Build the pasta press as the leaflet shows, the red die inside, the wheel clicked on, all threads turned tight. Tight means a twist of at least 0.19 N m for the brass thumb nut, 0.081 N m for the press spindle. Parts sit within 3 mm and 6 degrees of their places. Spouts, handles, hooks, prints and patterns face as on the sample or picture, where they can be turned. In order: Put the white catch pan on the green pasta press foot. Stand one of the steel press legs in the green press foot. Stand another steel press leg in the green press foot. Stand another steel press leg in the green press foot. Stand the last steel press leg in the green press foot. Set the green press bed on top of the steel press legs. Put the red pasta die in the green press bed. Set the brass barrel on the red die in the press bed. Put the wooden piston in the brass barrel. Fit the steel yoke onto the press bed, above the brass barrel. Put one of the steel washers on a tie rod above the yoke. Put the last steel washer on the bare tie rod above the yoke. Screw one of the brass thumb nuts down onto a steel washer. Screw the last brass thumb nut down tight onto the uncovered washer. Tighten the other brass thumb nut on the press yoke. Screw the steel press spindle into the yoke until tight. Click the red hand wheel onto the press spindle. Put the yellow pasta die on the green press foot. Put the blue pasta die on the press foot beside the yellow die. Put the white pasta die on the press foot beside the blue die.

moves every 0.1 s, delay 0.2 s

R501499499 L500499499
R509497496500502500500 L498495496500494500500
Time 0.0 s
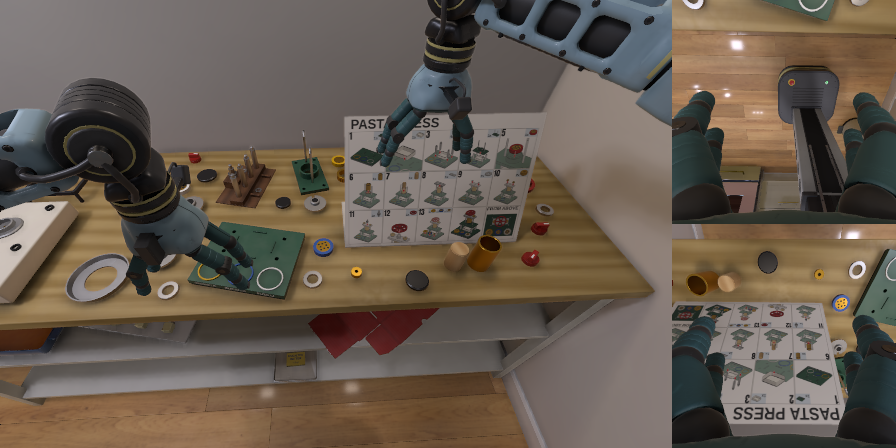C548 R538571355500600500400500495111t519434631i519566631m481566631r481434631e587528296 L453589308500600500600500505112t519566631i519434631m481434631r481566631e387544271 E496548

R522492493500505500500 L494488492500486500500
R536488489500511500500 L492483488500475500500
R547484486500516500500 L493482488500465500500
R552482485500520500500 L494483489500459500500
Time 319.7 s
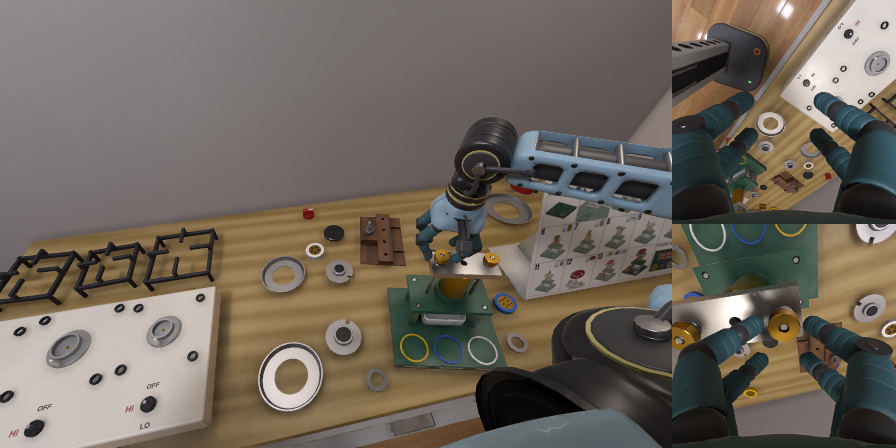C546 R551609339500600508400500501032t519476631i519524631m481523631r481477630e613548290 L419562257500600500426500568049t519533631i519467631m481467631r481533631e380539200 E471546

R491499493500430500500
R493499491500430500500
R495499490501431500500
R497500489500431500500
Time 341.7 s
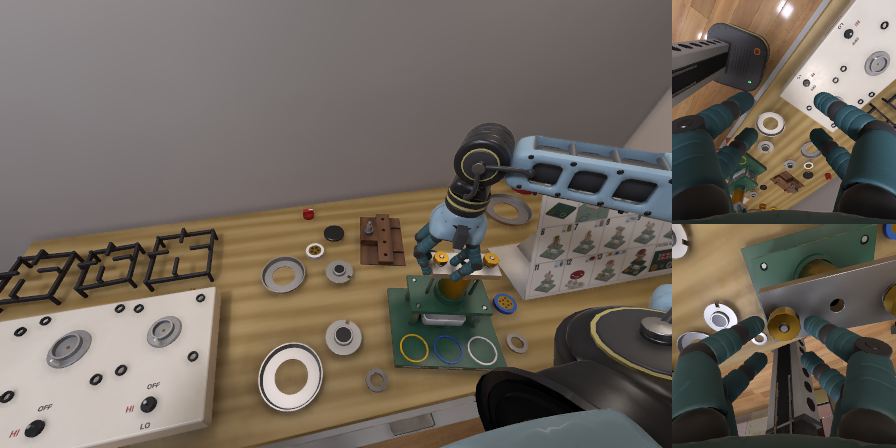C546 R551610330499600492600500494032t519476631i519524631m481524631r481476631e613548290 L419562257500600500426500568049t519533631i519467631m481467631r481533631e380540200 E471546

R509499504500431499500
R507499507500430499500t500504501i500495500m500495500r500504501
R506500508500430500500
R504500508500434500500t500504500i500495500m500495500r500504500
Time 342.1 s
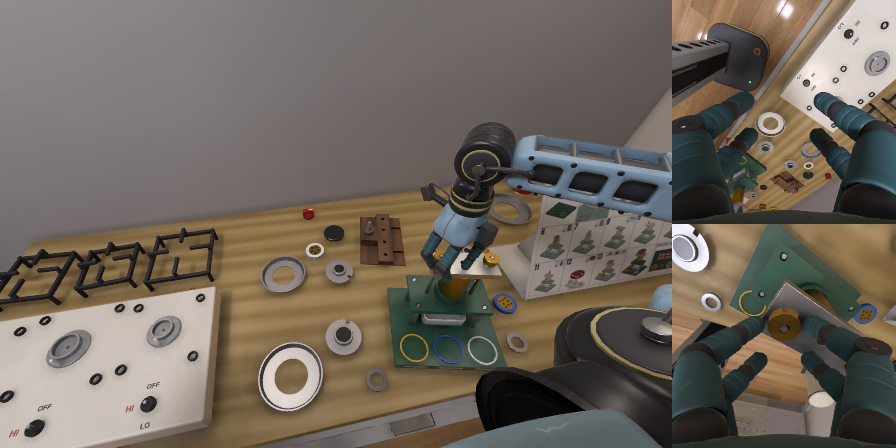C546 R555610332506600494572500569031t519476631i519524631m481524631r481476631e613548290 L419562257500600500427500568049t519533631i519467631m481467631r481533631e380539200 E471546

R502499505500454500500t500505500i500495500m500495500r500505500
R501499502t500513495i500482493m500482493r500519493
Rt500523489i500466482m500468482r500533482
Rt500526486i500461475m500466478r500535477
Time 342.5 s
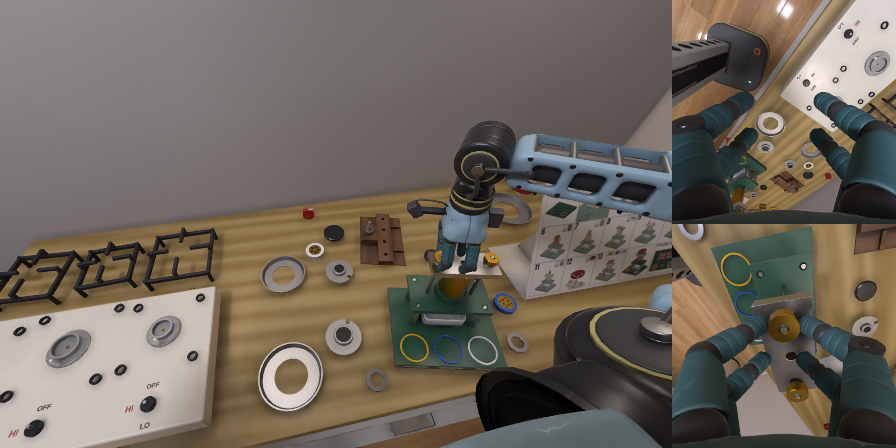C546 R556610334508600499512500599021t519481631i519519631m481517631r481482631e613548290 L419561257500600500427500568049t519533631i519467631m481467631r481533631e380539200 E471546

Rt500521490i500467481m500481488r500519488
R500499498500503500500t499517493i500472486m500487493r500514493
R499499496500520500500t499516493i500474487m500489494r500512494
R498499493500540500500t500515494i500475488m500490495r500511494
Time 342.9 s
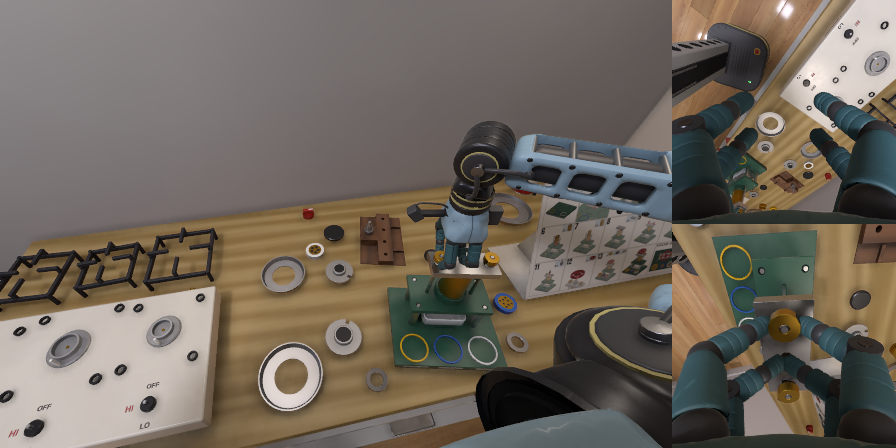C546 R556610334508600499509500600018t519483630i519518631m481505626r481495626e613548290 L419561257500600500426500568049t519533631i519467631m481467631r481533631e380539200 E471546

R497499491500555500500t500514494i500476489m500491495r500510495
R496499491500560500500i500477489r500509495
R494499492500561500500t500514495i500477490m500492496
R493499493500562500500
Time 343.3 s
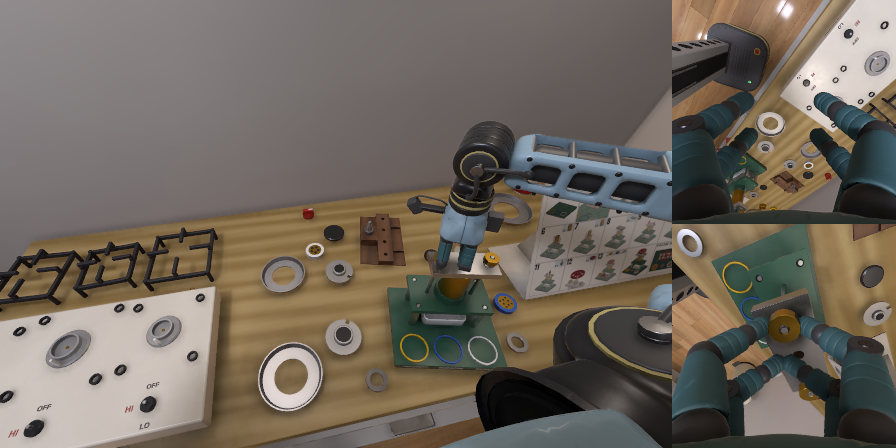C546 R555610332507600496552500585019t518483630i519518631m481506626r481494627e613548290 L419561257500600500427500568049t519533631i519467631m481467631r481533631e380539200 E471546

R492499494501562500500m500491496e502503499
R492499495501562501500
R491499497500562501500
R491499499500562501500t500513495i500478490m500492496r500508496
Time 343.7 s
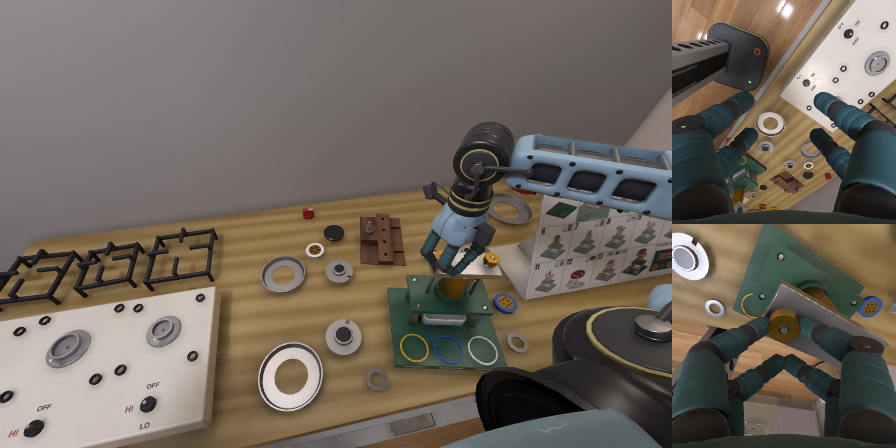C546 R553610330503600492596500528019t518483630i519518631m481506626r481494627e613548290 L419562257500600500426500568049t519533631i519467631m481467631r481533631e380539200 E471546

R491499501500562500500
R492499502500558500500i500479491m500493496r500507496
R494499501500541500500
R497499500500522500500
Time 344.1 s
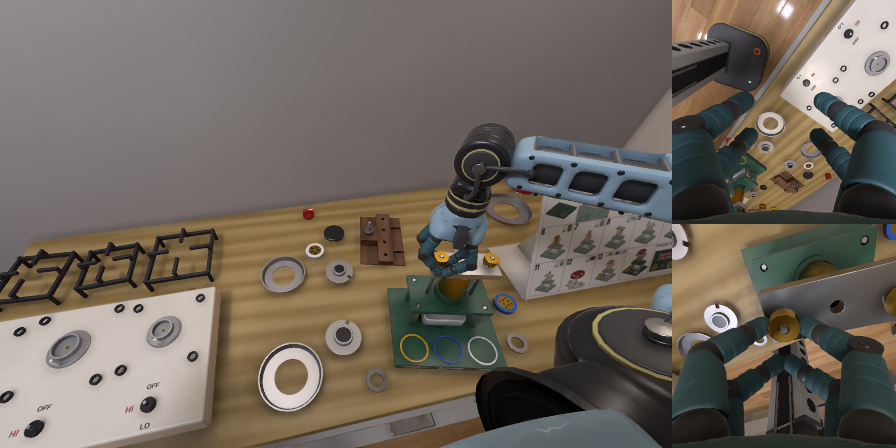C546 R549610331496600493590500456019t518483630i519518631m481506627r481494627e613548290 L419562257500600500426500568049t519533631i519467631m481467631r481533631e380539200 E471546

Rr500508496
Ri499478490m500492496
hold
R500499498500503500500
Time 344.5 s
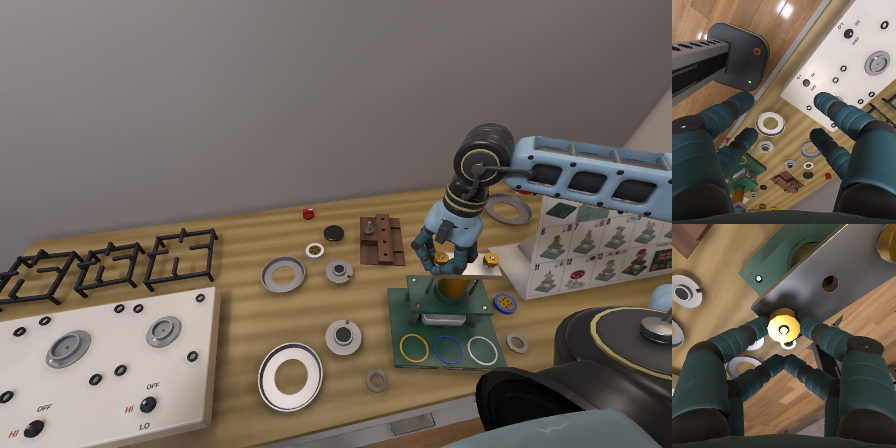C546 R548610331495600494574500433019t518483630i519518631m481506626r481494627e613548290 L419562257500600500426500568049t519533631i519467631m481467631r481533631e380539200 E471546

R498499501500522500500
R496499503500540500500
R496499503500537500500t500514494m500491495r500509495
R498499501500522500500i499477489
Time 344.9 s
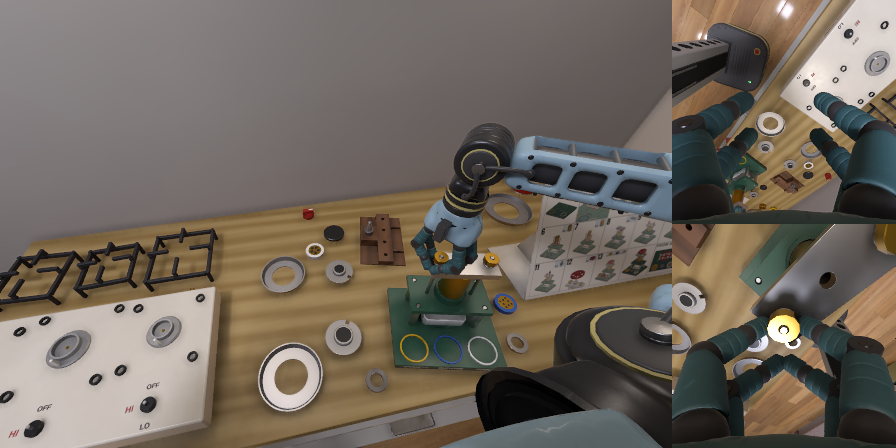C546 R548610332493600495559500419019t518482630i519518631m481506626r481494627e613548290 L419562257500600500426500568049t519533631i519467631m481467631r481533631e380539200 E471546

Ri499477489r500510495
Rt500516494i499476489m500489495r500511495
Rt500517493i499474487m500487493r500513493
R499499499501503500500i499473487
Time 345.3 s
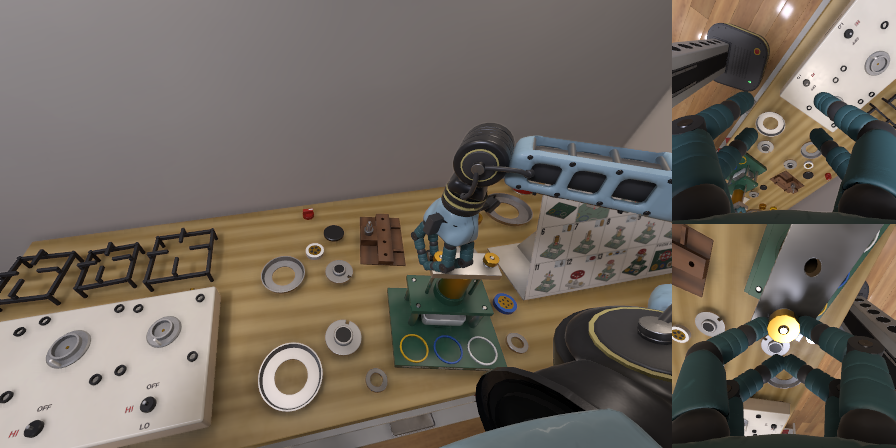C546 R547610333493600496542500409019t518482630i519517631m481505626r481494626e613548290 L419562257500600500426500568049t519533631i519467631m481467631r481533631e380539200 E471546

R499499501501522500500i499474487
R498499504501540500500i499474487m500488493
R498499504500537500500i499474487
R499499502500522500500i499475488m500489494
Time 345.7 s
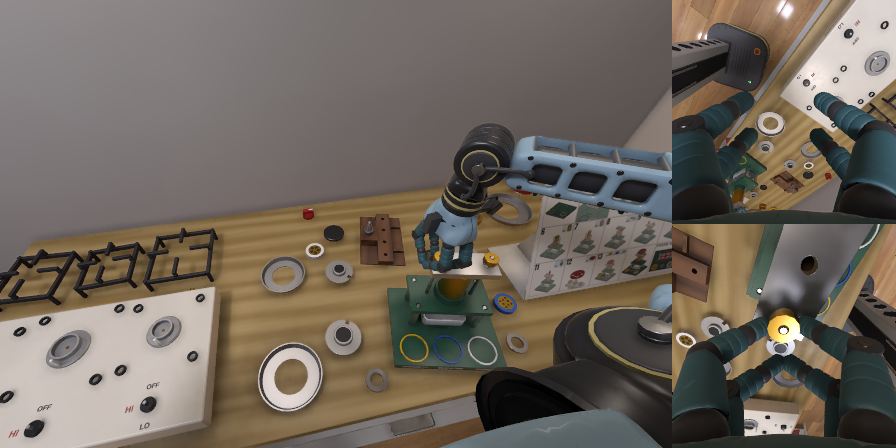C546 R547610334492600499523501403018t518482630i519517630m481505626r481494627e613548290 L419562257500600500426500568049t519533631i519467631m481467631r481533631e380539200 E471546

Ri499475488
Ri499475488
Ri499475488r500512494
Rt501516494i498475488
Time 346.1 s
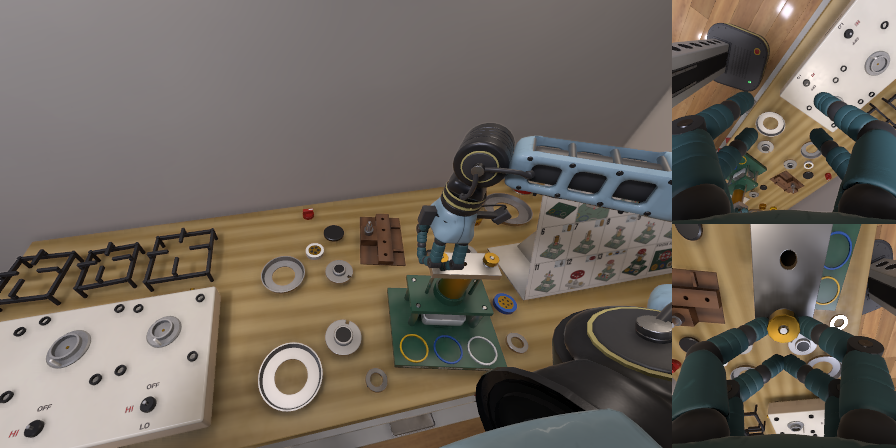C546 R547610335492600500504500400018t518482630i519517630m481505626r481494627e613548290 L419562257500600500426500568049t519533631i519467631m481467631r481533631e380539200 E471546

Ri498475488
Ri498475488
R500499500500513500500i498475488
R500499503500534500500i498475488e500503501
R501499504500540500500i498476489r500511494
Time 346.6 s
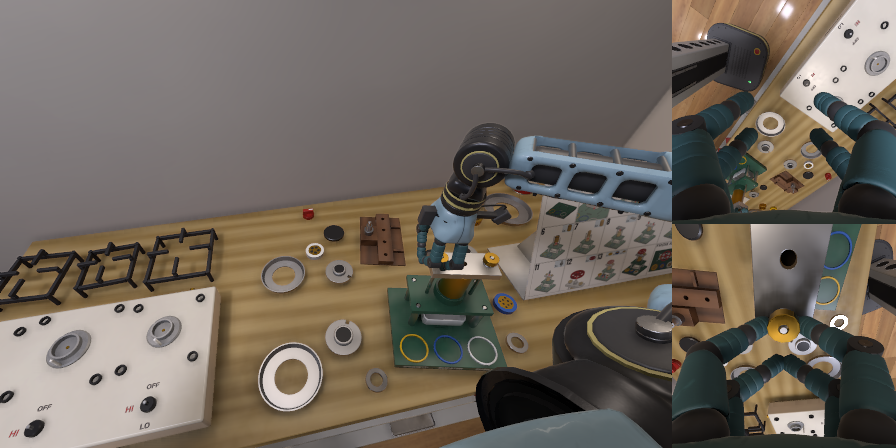C546 R547610335492600500503500400018t519482630i519517630m481505626r481494627e613548290 L419562257500600500426500568049t519533631i519467631m481467631r481533631e380539200 E471546

R501499503500528500500i498476489
Ri498476489
Ri498476489m500490495
Ri498476489
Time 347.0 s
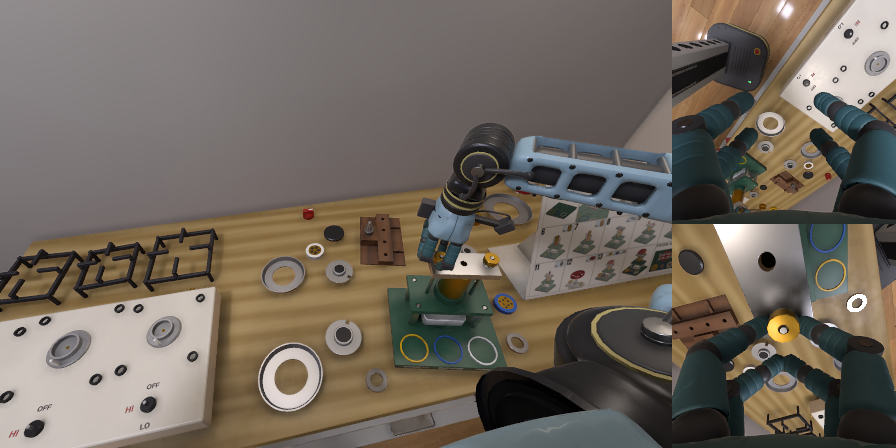C546 R547610336492600503467500406018t519482630i519517630m481505626r481494627e613548290 L419562257500600500426500568049t519533631i519467631m481467631r481533631e380539200 E471546

Ri498476489
R501499500500514500500t500515494i498476489
R502499503500536500500i498476489
R503499504500541500500i498476489
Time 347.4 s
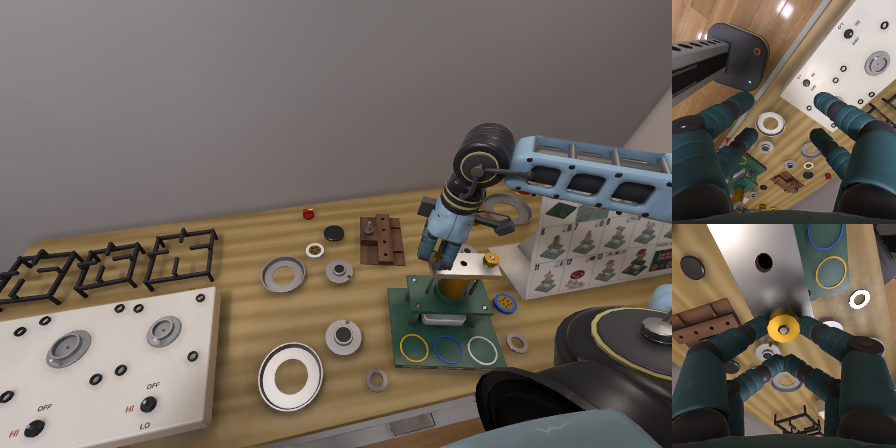C546 R547610337492600503463500407019t519482630i519517630m481505626r481494627e613548290 L419562257500600500426500568049t519533631i519467631m481467631r481533631e380540200 E471546

R502499502500529500500i498476489
Rt500516494i498476488
R500499499501503500500i498476488
Ri498476488
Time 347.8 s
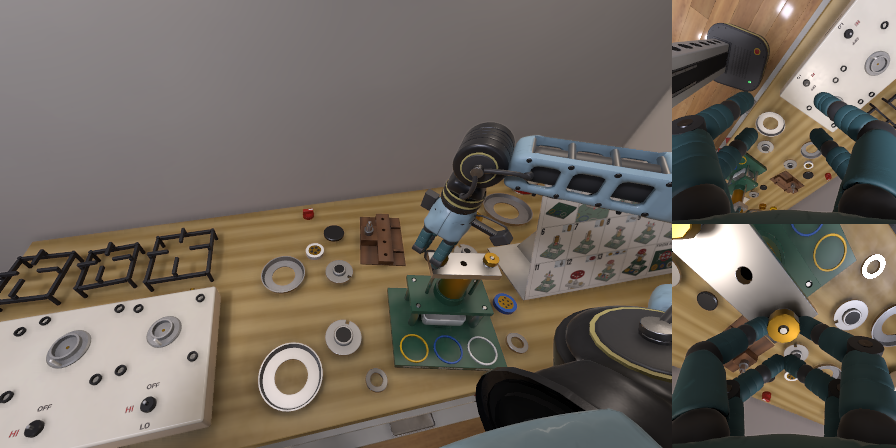C546 R548610338494600506432500427019t519482630i519517630m481505626r481494627e613548290 L419562257500600500426500568049t519533631i519467631m481467631r481533631e380539200 E471546

Ri498476489
Ri498476489
R501499500500514500500i498476489
R504499502500535500500i498476489
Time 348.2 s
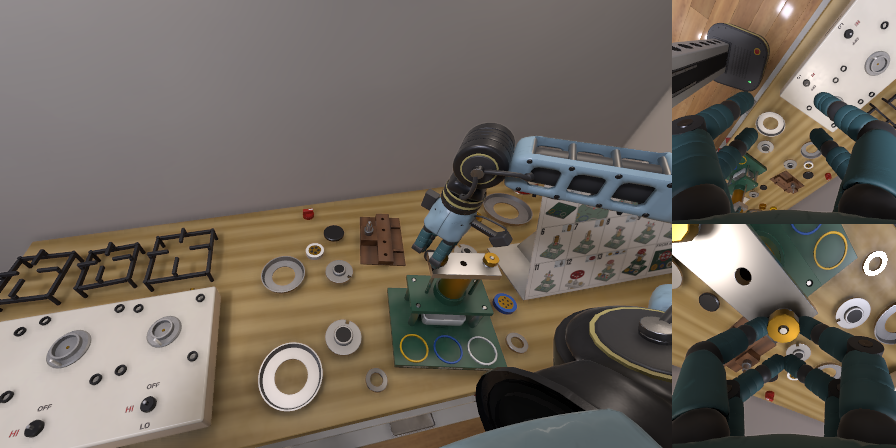C546 R548610338494600506432501427018t518482630i519517630m481505626r481494627e613548290 L419562257500600500426500568049t519533631i519467631m481467631r481533631e380540200 E471546

R505499502500540500500i498476489
R503499501500528500500i498476489
Ri498476489
Ri498476489
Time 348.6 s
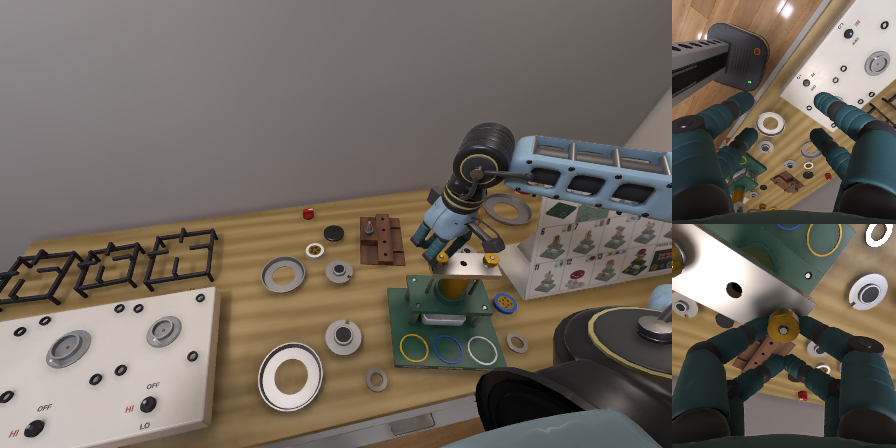C546 R549610339497600508410500456018t518482630i519517630m481505626r481494627e613548290 L419562257500600500426500568049t519533631i519467631m481467631r481533631e380540200 E471546

Rt501515494i498476489
Ri498476489
R502499499500513500500i498476489
R505499500500533500500t500516494i498476489
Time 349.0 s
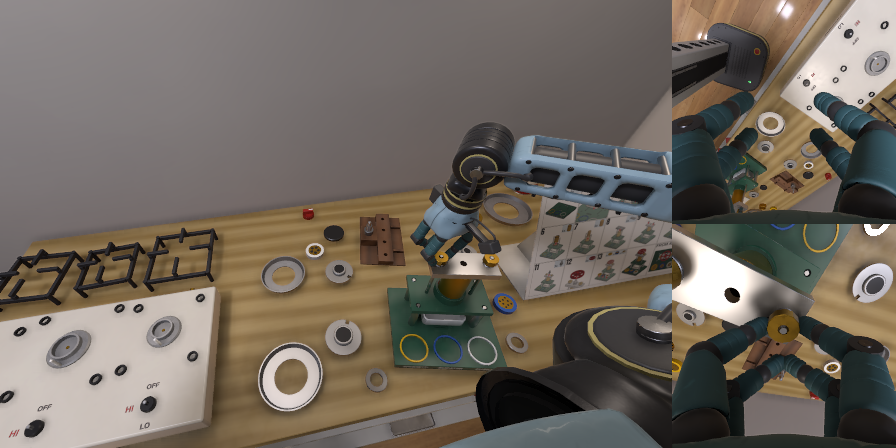C546 R549610339497600508409500458019t519482630i519517630m481505626r481494627e613548291 L419562257500600500426500568049t519533631i519467631m481467631r481533631e380540200 E471546

R506499500500538500500i498476489
R504499500500527500500i498476489
Ri497476489
Ri497476489
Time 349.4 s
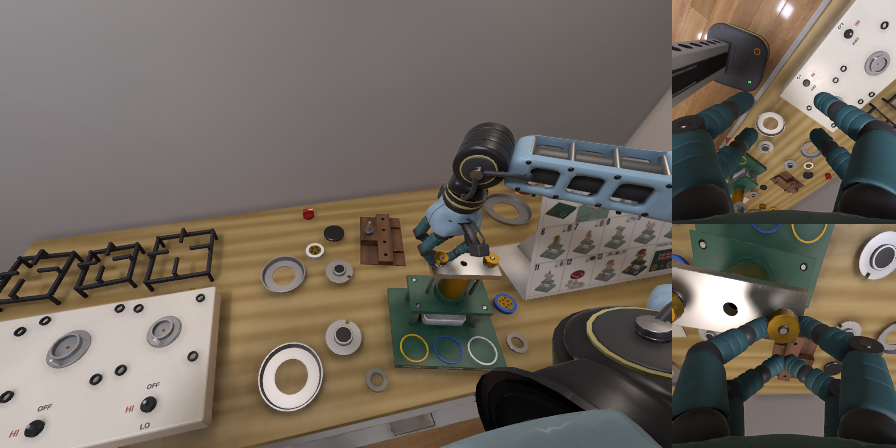C546 R551610339500600508400500491019t518482630i519517630m481505626r481494627e613548290 L419562257500600500427500568049t519533631i519467631m481467631r481533631e380540200 E471546

Ri497476489
Rt501515494i497476489
R502499498500512500500i497476489
R505499498500530501500i497476489
R505499498500535501500t501516494i497476489e500503500
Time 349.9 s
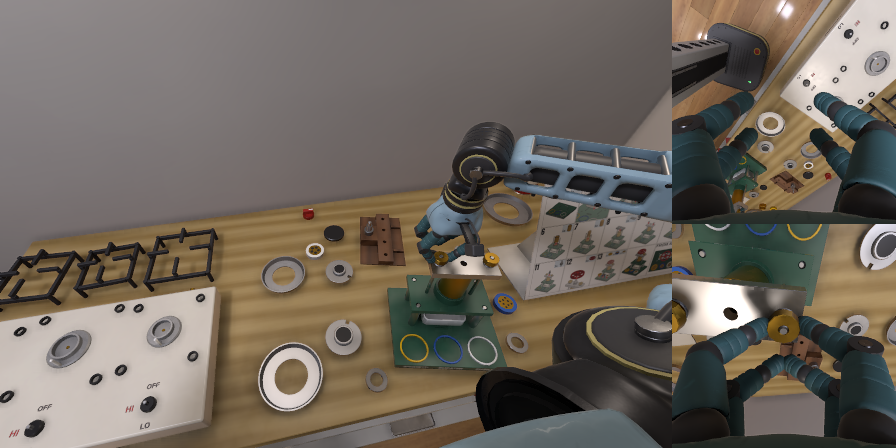C546 R551610339500600508400500494019t518482630i519517630m481505626r481494627e613548291 L419562257500600500426500568049t519533631i519467631m481467631r481533631e380540200 E471546

R504499498500525500500i497476488
Ri497476488
Ri496476489
Ri496476489
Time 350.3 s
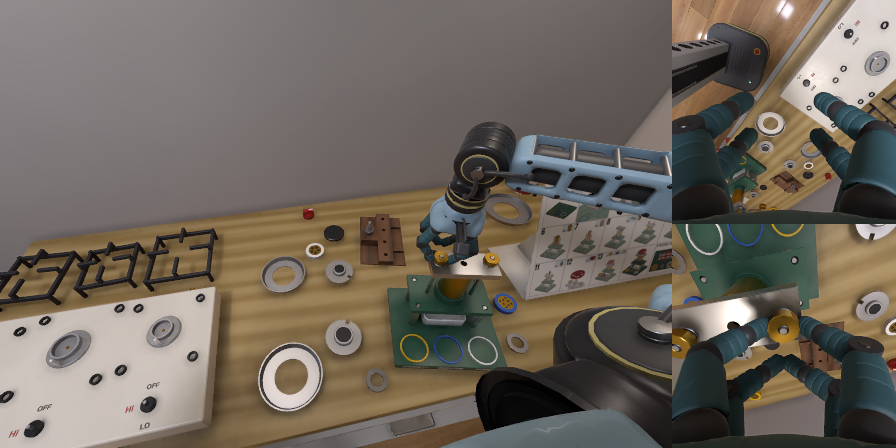C546 R552610339502600508404500526019t518482630i519517630m481505626r481494627e613548290 L419562257500600500426500568049t519533631i519467631m481467631r481533631e380539200 E471546

Rt501515495i497477490r500510495
Rt501507498i498489496m500495498r500505498
Rt500499500i500501500m500501500r500499500
Rt500498500i500502500m500502500r500498500
Rt500496500i500504500m500504500r500496500
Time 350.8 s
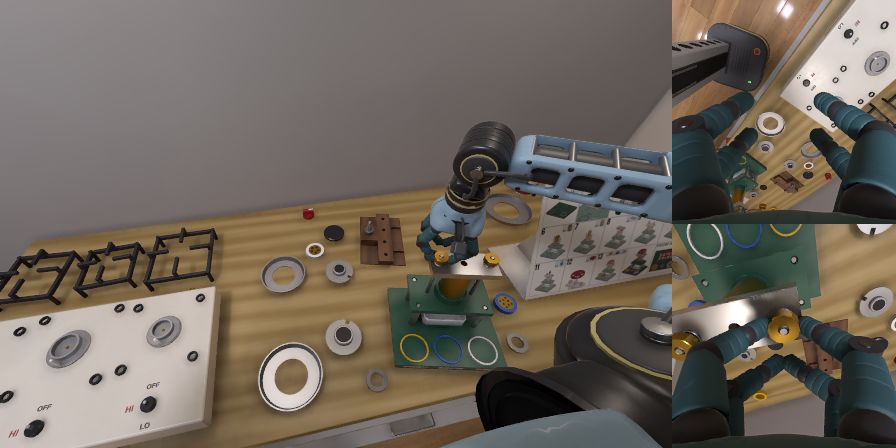C546 R553610339502600508404500527020t517482631i519518631m481506627r481494627e613548290 L419562257500600500427500568049t519533631i519467631m481467631r481533631e380539200 E471546

Rt501495500i500505500m500510502r500490502
Rt501495500i500505500m500512503r500488503
Rt501498500i500502500m500512503r500489503
Rm500508502r500492502
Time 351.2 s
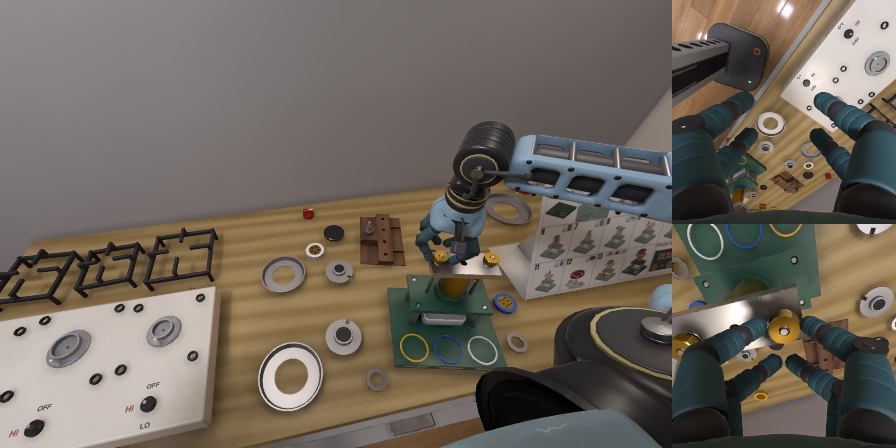C546 R553610339502600508404500528030t518477631i519523631m481512628r481487628e613548290 L419562257500600500426500568049t519533631i519467631m481467631r481533631e380539200 E471546

R498499499501487500500m500505501r500495501
R495499499501466500500m500503501r500497501
R492499499500448500500m500502501
R491499498500439500500
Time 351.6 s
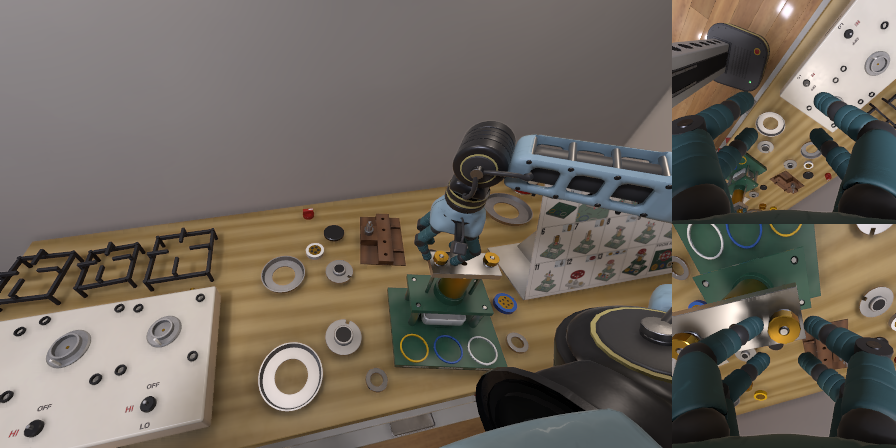C546 R552610339502600509402500520032t519476631i519524631m481522630r481478631e613548290 L419562257500600500426500568049t519533631i519467631m481467631r481533631e380539200 E471546

R491499496500436500500r500499500
R492499494500435500500
R493499492500435500500
R494499491500436500500
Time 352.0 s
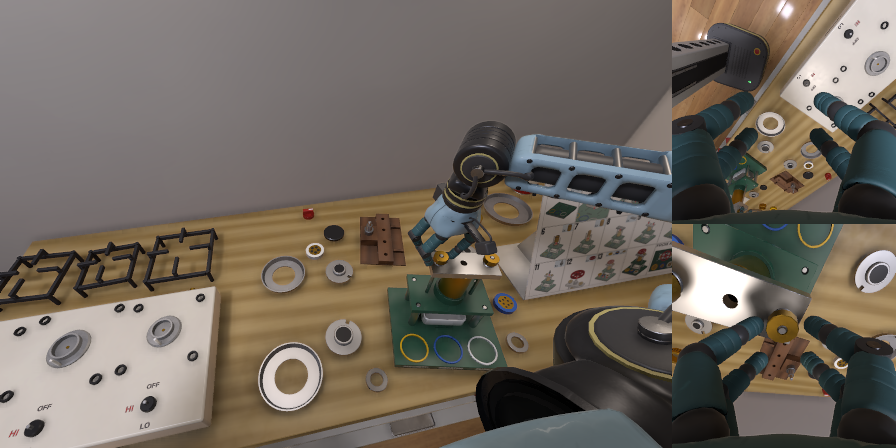C546 R549610339496600508413500451032t519476631i519524631m481524631r481476631e613548290 L419562257500600500426500568049t519533631i519467631m481467631r481533631e380539200 E471546

R496500491500436500500
R498500490500436500500
R500499490500436500500e500504501
R501499489500436500500
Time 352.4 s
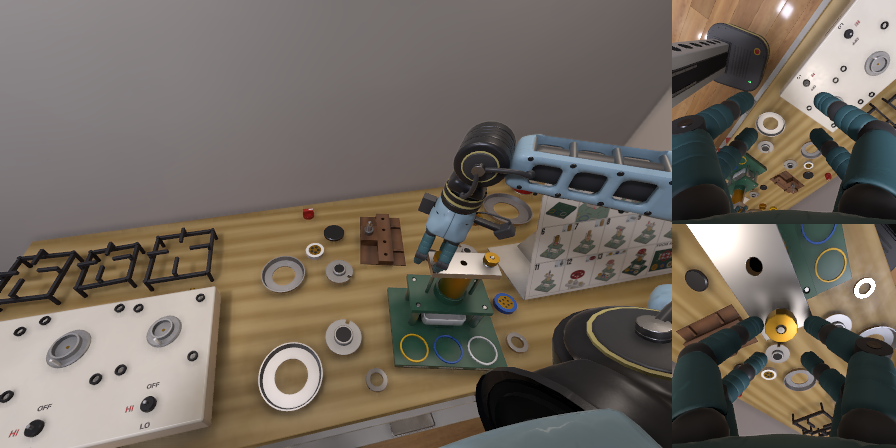C546 R547610336492600502471500404032t519476631i519524631m481524631r481476631e613547290 L419562257500600500426500568049t519533631i519467631m481467631r481533631e380539200 E471546

R503499490501435500500
R505500490500435500500
R506499491500435500500
R507499493500436500500
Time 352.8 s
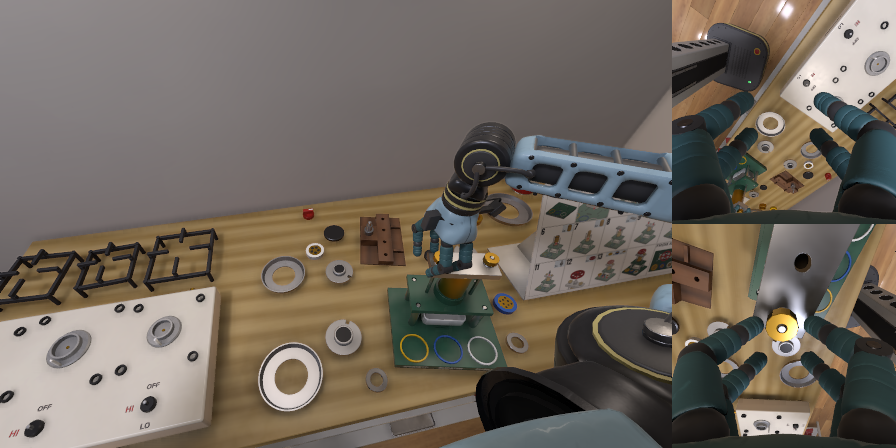C546 R547610333493600496546500411032t519476631i519524631m481524631r481476631e613548290 L419562257500600500426500568049t519533631i519467631m481467631r481533631e380539200 E471546

R508499494500436500500
R509500496500436500500
R508500497500449500500
R505499499500470500500
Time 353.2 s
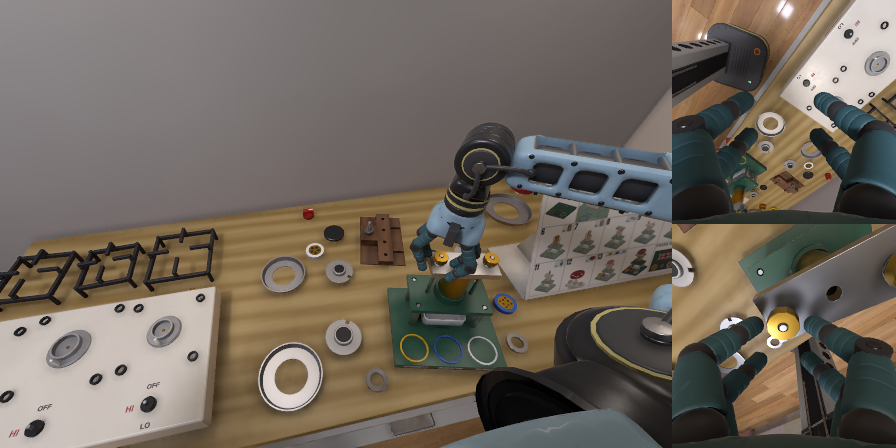C546 R550610330497600492595500468032t519476631i519524631m481524631r481476631e613548290 L419562257500600500426500568049t519533631i519467631m481467631r481533631e380540200 E471546

R502499499
hold
hold
Rm500499500r500501500
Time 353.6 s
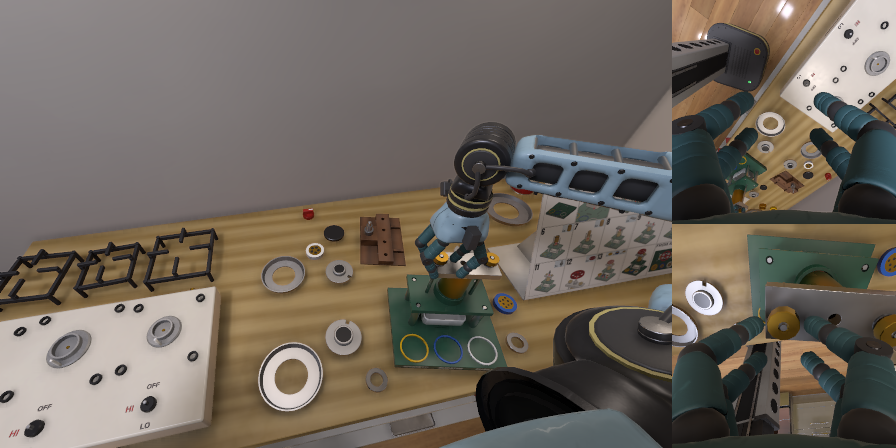C546 R552610330500600492600500504032t519476631i519524631m481524631r481476631e613548290 L419562257500600500426500568049t519533631i519467631m481467631r481533631e380539200 E471546

Rt500504500i500496500m500495500r500505500
hold
Rt500504500i500496500m500495500r500505500
Rt500504500i500496500m500496500r500505500
Rt500504500i500496500m500497500
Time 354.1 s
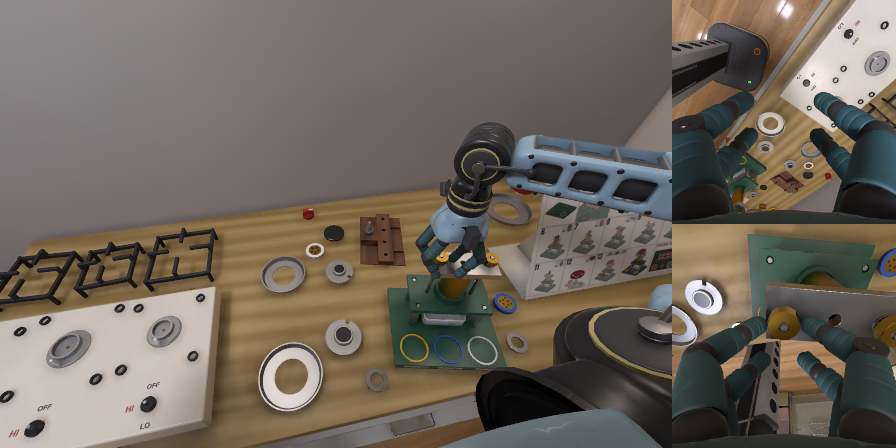C546 R552610330500600492600500503025t519479631i519521631m481519631r481481631e613548290 L419562257500600500426500568049t519533631i519467631m481467631r481533631e380539200 E471546

Rt500505498i500491497m500491497r500509497
Rt500517493i500474488m500474488r500525488
Rt500526486i500461476m500464476r500536476
R498499499501513500500t500524488i500464479m500473482r500526482
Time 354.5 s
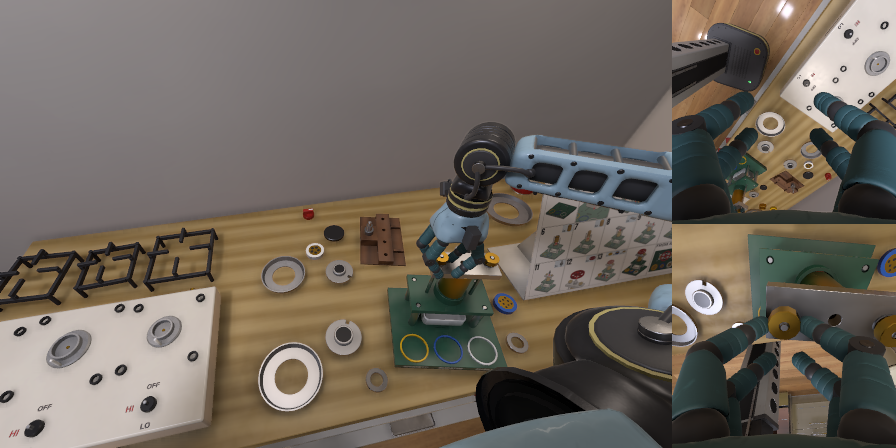C546 R552610330500600492600500503019t519482630i519518630m481508628r481492628e613548290 L419562257500600500426500568049t519533631i519467631m481467631r481533631e380540200 E471546

R495499499501535500500t500523490i500466481m500478486r500522486
R495499500500540500500t500521491i500468483m500480488r500520488
R496499500500528500500t501519492i500469484m500482489r500518489
Rt501519492i500471485m500483490r500517490
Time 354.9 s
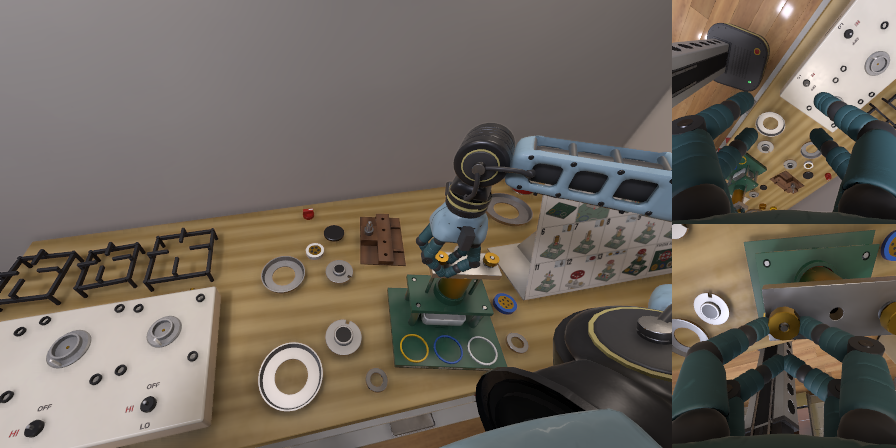C546 R550610330498600492597500475018t518483630i519517630m481505627r481495626e613548290 L419562257500600500426500568049t519533631i519467631m481467631r481533631e380539200 E471546

Rt501518493i500472487m500484491r500516492
Rt501517493i500473487m500485492r500515492
R500499498500501500500i500474488m500486492r500514492
R499499499500511500500t501516494i500475489m500486493r500513493
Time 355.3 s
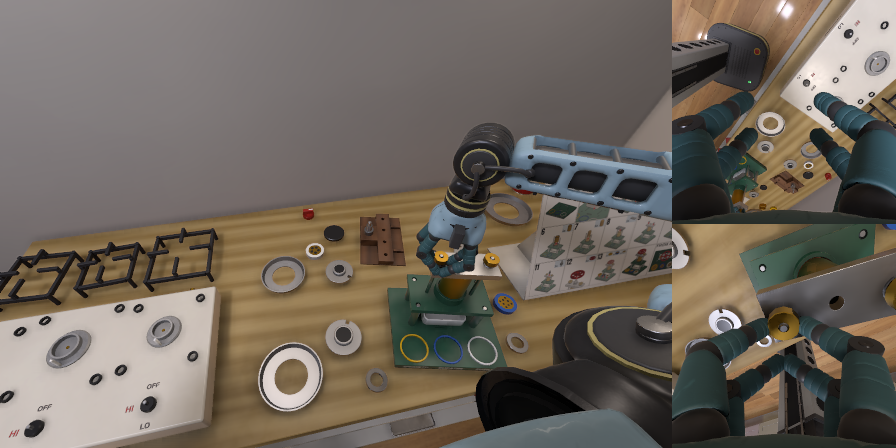C546 R550610331497600493594500466018t517483630i519518630m481505627r481495627e613548290 L419562257500600500426500568049t519533631i519467631m481467631r481533631e380539200 E471546

R497499500500527500500i499476489m500487493e502504499
R496499501500531501500t501515494i499476489r500512493
R497499500500522500500i499477490m500488494r500512494
R499499500500510500500i499477490r500511494
